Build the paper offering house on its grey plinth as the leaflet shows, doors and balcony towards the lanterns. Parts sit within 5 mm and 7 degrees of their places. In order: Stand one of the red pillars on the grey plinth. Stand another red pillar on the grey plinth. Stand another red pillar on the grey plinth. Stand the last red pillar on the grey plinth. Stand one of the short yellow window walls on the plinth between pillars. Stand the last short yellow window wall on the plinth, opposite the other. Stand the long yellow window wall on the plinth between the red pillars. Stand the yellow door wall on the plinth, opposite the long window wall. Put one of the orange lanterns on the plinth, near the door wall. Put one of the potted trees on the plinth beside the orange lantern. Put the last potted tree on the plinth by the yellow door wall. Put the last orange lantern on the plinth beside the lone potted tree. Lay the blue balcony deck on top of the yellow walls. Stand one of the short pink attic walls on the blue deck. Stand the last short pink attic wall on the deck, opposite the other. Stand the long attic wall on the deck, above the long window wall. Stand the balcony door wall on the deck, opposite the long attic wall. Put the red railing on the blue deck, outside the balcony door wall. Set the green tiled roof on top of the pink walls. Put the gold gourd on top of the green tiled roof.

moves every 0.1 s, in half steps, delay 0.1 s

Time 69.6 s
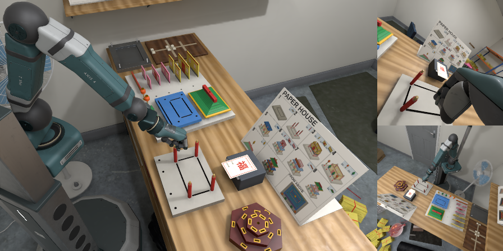C546 R498694401511599499598489485000t521544581i517548624m506543574e406578411

R530496394496522484500
R529500395496520484500
R524504411494516486500
R517512435496512490500
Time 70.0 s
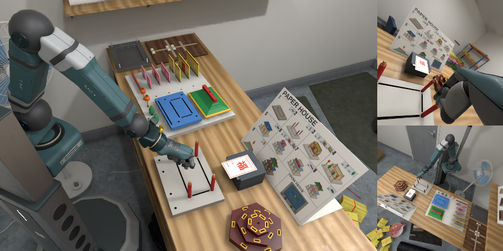C546 R504694381521598494594478472000t521544581i517547624m506543574e411581405

R510512459497508494500
R503506480
hold
R499500499499500499500
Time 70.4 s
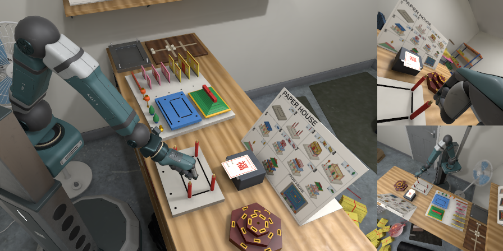C546 R506695376523597492592476469000t521544581i517547624m506543574e413583402

hold
hold
R500510497
R500518497
